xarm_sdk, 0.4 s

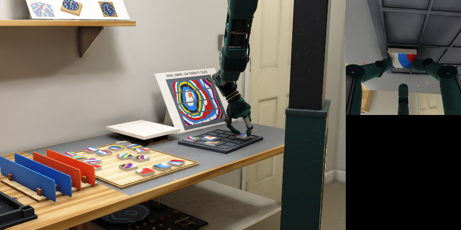R 168 -452 53, -14 -46 -88, 73 -65 22, 46, tips 0 -30 153, 23 13 153, -32 19 152. Base. Camera -217 1375 479, 35 -92 -19, -93 -36 0
arm.set_servo_cartesian([168.0, -452.3, 52.8, 166.0, 25.1, 42.1])
arm.set_gripper_position(266)
arm.move_thumb(0.0, -30.3, 152.9)
arm.move_index(23.2, 13.4, 153.3)
arm.move_middle(-32.1, 18.5, 152.4)
base.move(0.0, 0.0, 0.0)

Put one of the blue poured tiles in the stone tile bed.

arm.set_servo_cartesian([167.9, -452.5, 44.7, 165.9, 25.2, 42.1])
arm.set_gripper_position(178)
arm.move_thumb(0.0, -21.7, 150.1)
arm.move_index(12.3, 7.4, 149.0)
arm.move_middle(-32.6, 19.0, 152.5)
base.move(0.1, 0.0, 0.0)
